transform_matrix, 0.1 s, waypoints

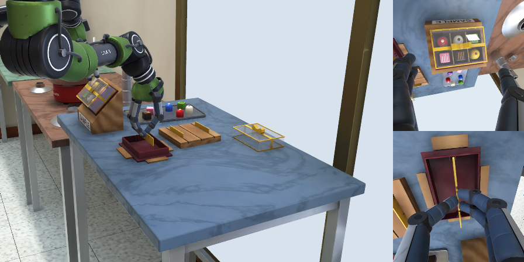R 397 -59 60, -10 2 -99, -98 16 10, 0, tips 0 -8 144, 12 6 146, -12 6 146. L 353 196 207, 35 14 -93, 23 95 23, 126, tips 0 75 145, 12 -74 147, -12 -74 147. Base. Camera -229 -1088 490, 58 74 -34, 79 -61 2
right matrix: -0.157 -0.983 -0.099 0.397 -0.988 0.156 0.015 -0.059 0.000 0.100 -0.995 0.060; gripper: 0.000; thumb: 0.000 -0.008 0.144; index: 0.012 0.006 0.146; middle: -0.012 0.006 0.146
left matrix: -0.909 0.228 0.349 0.353 0.292 0.945 0.145 0.196 -0.297 0.234 -0.926 0.207; gripper: 0.126; thumb: 0.000 0.075 0.145; index: 0.012 -0.074 0.147; middle: -0.012 -0.074 0.147
base: 0.000 0.000 0.000

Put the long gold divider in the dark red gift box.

right matrix: -0.157 -0.984 -0.087 0.397 -0.985 0.149 0.090 -0.059 -0.076 0.100 -0.992 0.049; thumb: 0.000 0.000 0.141; index: 0.012 0.000 0.143; middle: -0.012 0.000 0.143
left matrix: -0.911 0.228 0.343 0.353 0.290 0.947 0.140 0.197 -0.293 0.227 -0.929 0.207
